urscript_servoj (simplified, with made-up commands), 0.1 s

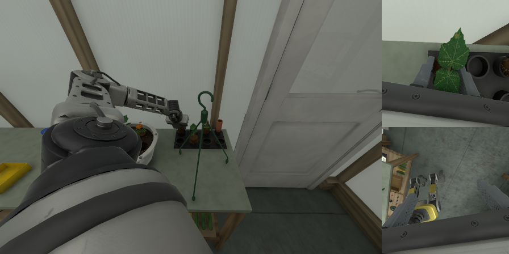R joints -8 138 36 86 139 -109 24, 349 -316 1317, 0 0 -100, 0 -100 0, 110. L joints 61 92 -92 96 -125 43 -112, 382 592 861, 36 34 -87, 69 -73 0, 40. Torso joints 439. Base. Head 55 38. Camera 90 71 1325, 45 64 -62, 82 -57 0
right: servoj([-0.1464, 2.4054, 0.6320, 1.4965, 2.4221, -1.9049, 0.4230])
right: rq_move(0)
left: servoj([1.0681, 1.6093, -1.5984, 1.6741, -2.1735, 0.7535, -1.9461])
left: rq_move(162)
set_torso([0.439])
set_base([0.000, 0.000, 0.0000])
set_head([0.9594, 0.6641])

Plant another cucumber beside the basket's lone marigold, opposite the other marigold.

left: servoj([1.0971, 1.6527, -1.5474, 1.7177, -2.1239, 0.8190, -2.0052])
left: rq_move(167)
